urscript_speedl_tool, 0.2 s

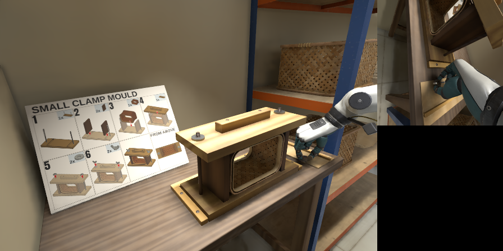R 375 358 583, 3 98 20, -99 0 13, 7, tips 16 32 124, 16 63 125, 7 44 70, -10 40 61, -21 39 56. Base. Camera 379, -2 36 93, 100 6 0

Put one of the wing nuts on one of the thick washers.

speedl(in_tool([-0.009, 0.003, -0.042, 0.00, 0.00, 0.00]), a=5)
rq_move(255)
set_thumb([0.000, 0.000, 0.000])
set_index([0.000, 0.000, 0.000])
set_middle([0.000, 0.001, -0.013])
set_ring([0.000, 0.000, -0.007])
set_little([0.001, 0.005, -0.007])
set_base([0.000, 0.000, 0.00])
